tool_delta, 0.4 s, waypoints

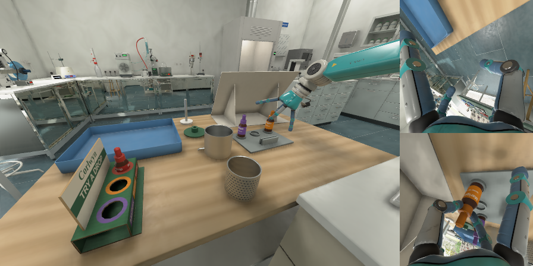R 326 208 569, -43 85 30, -57 -1 -82, 18, tips 0 -17 122, 91 0 113, 0 15 123, -91 0 113. L -463 97 98, -14 78 61, 51 58 -63, 66, tips 0 40 120, 96 0 109, 0 -40 120, -95 0 110. Base. Head -24 27. Camera 292, 0 45 89, 100 0 0

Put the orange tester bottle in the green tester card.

R497500496500500500485t500511495i491500506m500484491r506500505 L500500500500500500499t500499500i500500500m500500500r498500498 B500500500
